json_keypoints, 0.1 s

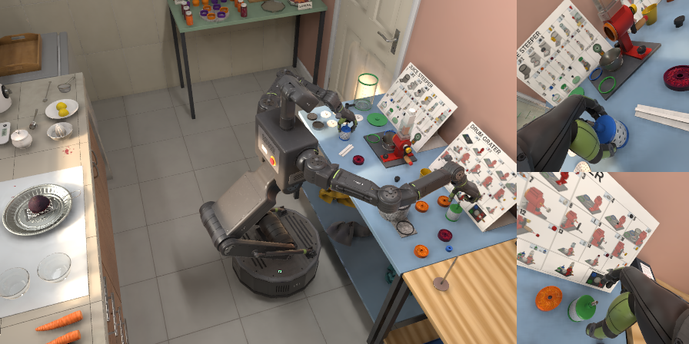R 592 -552 124, 0 0 -100, 90 -44 0, 77, tips 15 1 124, 24 93 125, 6 93 125, -10 40 66, -22 39 59. L 467 120 55, 0 0 -100, -94 35 0, 46, tips 16 -15 124, 23 -76 125, 5 -75 125, -10 -40 60, -21 -40 55. Base. Camera -753 -1244 1569, 32 62 -72, 89 -45 0
{"right": {"points": [591.8, -552.0, 244.1, 548.1, -530.3, 124.2, 635.1, -573.3, 124.1], "thumb": [15.2, 0.6, 124.3], "index": [23.6, 92.5, 125.3], "middle": [6.1, 92.8, 125.4], "ring": [-10.0, 40.1, 66.0], "little": [-21.7, 38.9, 59.4]}, "left": {"points": [466.7, 119.8, 174.8, 435.8, 131.5, 54.8, 497.6, 108.5, 54.7], "thumb": [15.7, -14.8, 124.4], "index": [23.4, -76.2, 125.3], "middle": [5.3, -75.3, 125.2], "ring": [-9.5, -40.4, 60.1], "little": [-20.7, -40.1, 54.6]}, "base": [0.0, 0.0, 0.000]}

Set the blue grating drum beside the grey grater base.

{"right": {"points": [591.9, -552.1, 244.2, 548.1, -530.3, 124.3, 635.2, -573.1, 124.0], "thumb": [14.8, 0.7, 124.2], "index": [23.6, 92.5, 125.1], "middle": [6.0, 93.1, 125.3], "ring": [-10.0, 40.1, 65.9], "little": [-21.4, 38.8, 59.3]}, "left": {"points": [466.1, 120.4, 174.8, 441.9, 129.5, 54.8, 490.1, 111.5, 54.8], "thumb": [17.4, -43.1, 117.9], "index": [21.8, -60.7, 122.2], "middle": [5.3, -60.1, 121.0], "ring": [-9.6, -40.9, 57.5], "little": [-21.0, -40.6, 53.7]}, "base": [0.0, 0.0, 0.001]}
